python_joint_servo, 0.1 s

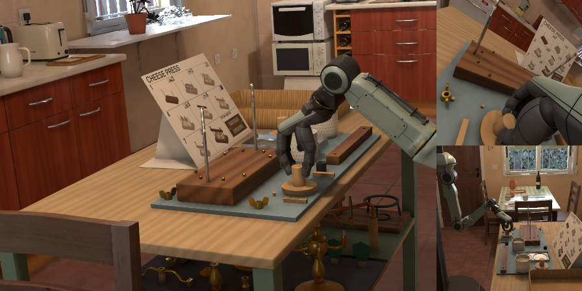R joints 5 -1 130 -15 -94 19, 518 -73 71, 0 -1 -100, 87 -49 0, 23, tips 20 35 149, 31 77 150, 8 77 150, -13 51 67. Torso joints 608. Base. Camera 87 1520 574, 36 -90 -25, -93 -35 -8
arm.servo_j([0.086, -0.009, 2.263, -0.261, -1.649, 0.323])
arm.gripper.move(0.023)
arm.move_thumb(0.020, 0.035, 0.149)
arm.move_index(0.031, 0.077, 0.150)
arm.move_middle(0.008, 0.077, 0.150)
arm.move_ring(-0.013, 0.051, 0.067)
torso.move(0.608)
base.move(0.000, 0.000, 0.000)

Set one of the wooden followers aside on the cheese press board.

arm.servo_j([0.086, -0.019, 2.257, -0.260, -1.634, 0.327])
arm.gripper.move(0.009)
arm.move_thumb(0.021, 0.052, 0.144)
arm.move_index(0.029, 0.070, 0.148)
arm.move_middle(0.008, 0.067, 0.146)
